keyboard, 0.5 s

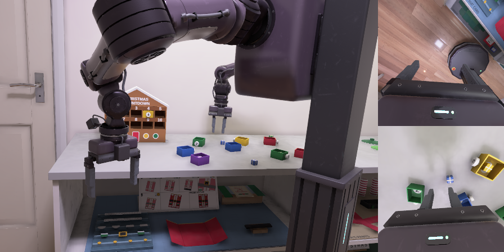R 163 299 1418, -3 100 -8, 100 3 -2, 37. L -170 300 686, 0 100 0, 68 0 73, 110. Base. Camera 372, 1 20 98, 100 -6 0

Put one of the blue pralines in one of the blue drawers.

R> d27 f7 w8 i4 q5 l1
